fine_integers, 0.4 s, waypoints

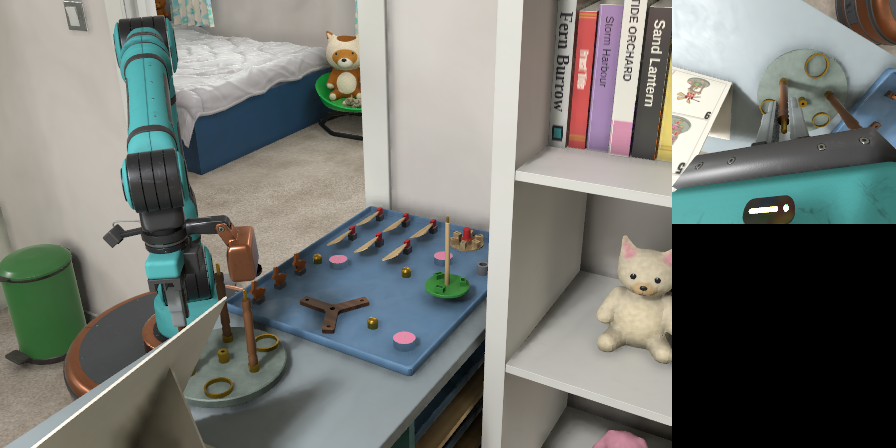R 529 -468 910, 1 1 -100, -54 84 0, 14. Camera 1266 -1148 1494, -49 76 -42, 85 52 -6
52854,-46831,90952,-8739,30081,74,1365

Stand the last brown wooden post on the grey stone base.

52903,-46764,90805,6931,30550,1,0
